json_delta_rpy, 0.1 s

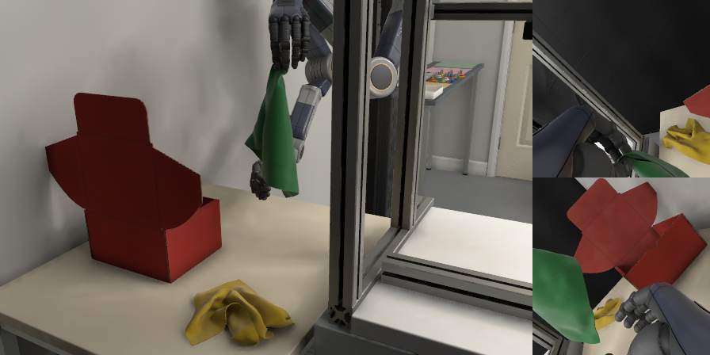R 430 -24 114, 64 76 -10, 77 -64 0, 41, tips 15 19 124, 21 75 126, 4 75 126, -13 75 122, -28 78 109. L 526 41 400, 24 13 -96, -85 -45 -27, 0, tips 15 -41 123, 21 -56 125, 4 -56 125, -13 -52 122, -27 -54 110. Base. Camera 1452 559 549, -81 -49 -34, -51 86 -3

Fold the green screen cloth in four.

{"right": {"position": {"x": 4.4, "y": 1.7, "z": 0.5}, "rotation": {"roll": 0.5, "pitch": 0.1, "yaw": 2.5}, "grip": 0.41, "index": {"index_x": -0.1, "index_y": -1.3, "index_z": 0.0}, "middle": {"middle_x": 0.0, "middle_y": -0.9, "middle_z": 0.0}, "ring": {"ring_x": 0.1, "ring_y": -1.7, "ring_z": 0.0}, "little": {"little_x": -0.1, "little_y": -1.3, "little_z": 0.0}}}
